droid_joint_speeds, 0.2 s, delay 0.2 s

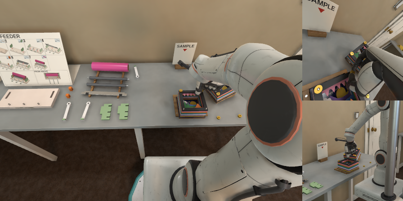R joints 6 -3 135 -63 36 77, 513 -121 858, 0 0 -100, 65 -76 0, 1, tips 26 51 154, 26 83 155, 9 64 89, -14 61 80, -31 59 72. Torso joints 417. Base. Head 0 54. Camera 13 156 1473, 58 0 -81, 0 -100 0

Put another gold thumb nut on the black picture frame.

[-0.22, 0.62, -0.76, 0.15, 1.56, 0.76, 1.00, 0.000, 0.000, 0.000, 0.000, -0.005, -0.005, 0.000, 0.000, -0.006, 0.000, 0.000, 0.000, 0.000, 0.000, 0.000, 0.000, 0.000, 0.000, 0.00, 0.00, 0.00]
